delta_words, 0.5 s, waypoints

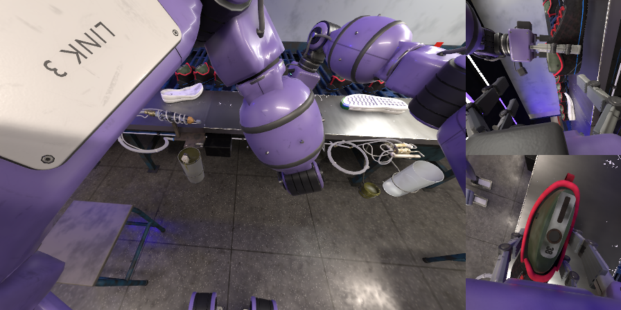R 198 369 541, -26 97 -1, -3 0 100, 69. L 155 281 420, 4 -1 100, 0 100 1, 128. Camera 423, 0 77 64, 100 0 0

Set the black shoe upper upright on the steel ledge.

R down 2 tipaway 0 close 10 L left 1 up 2 near 5 ccw 1 open 1
